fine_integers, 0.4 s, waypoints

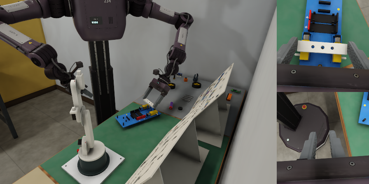R 319 -137 147, -30 57 -76, 89 46 -1, 23. L 406 168 88, 10 -64 -76, -99 -16 0, 91. Base. Camera 1122 -178 546, -83 33 -45, 36 93 0
31871,-13691,14728,-13040,-21313,-4682,2282,40596,16801,8774,19783,-16734,7237,9142,0,0,0

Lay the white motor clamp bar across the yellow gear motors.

31902,-13691,14714,-13033,-21301,-4690,2282,40611,16708,8636,19788,-16729,7236,8160,0,0,-2
